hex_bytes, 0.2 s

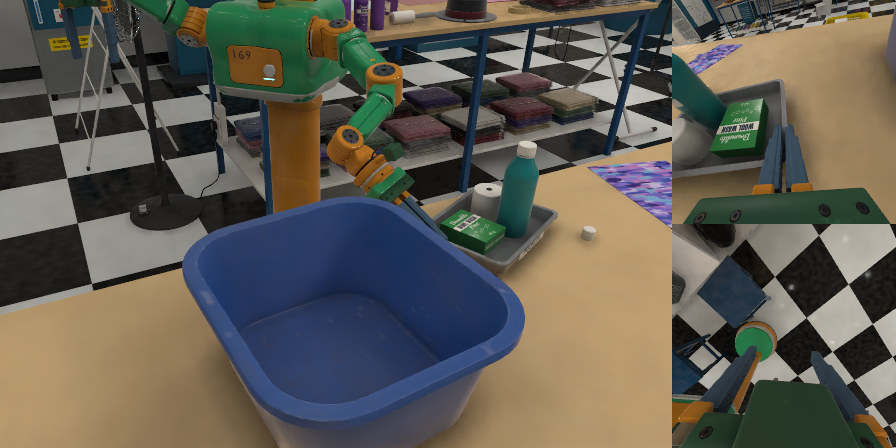R -488 314 1179, 0 100 0, -95 0 31, 80. L 176 526 819, 69 55 -47, -63 15 -76, 3. Camera 553, 0 52 86, 100 -1 0

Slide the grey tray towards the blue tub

80080080080080080000080C86B7DD8187F87EEFF7
